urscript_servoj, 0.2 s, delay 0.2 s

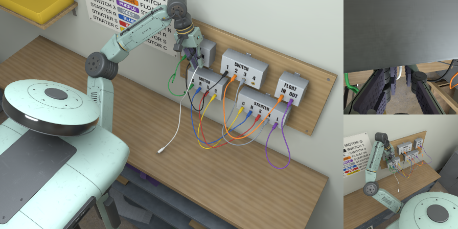R joints -40 117 57 75 -122 -107 -58, 706 -106 408, 7 -33 -94, 3 -94 33, 11. Torso joints 621. Base. Camera -238 -639 1410, 52 37 -77, 56 -83 -1
servoj([-0.6911, 2.0379, 1.0035, 1.3145, -2.1298, -1.8743, -1.0071])
rq_move(232)
set_torso([0.621])
set_base([0.000, 0.000, 0.0000])

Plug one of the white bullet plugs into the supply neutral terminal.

servoj([-0.7049, 2.0329, 0.9953, 1.3354, -2.1141, -1.8522, -1.0156])
rq_move(254)
set_base([0.000, 0.000, -0.0001])
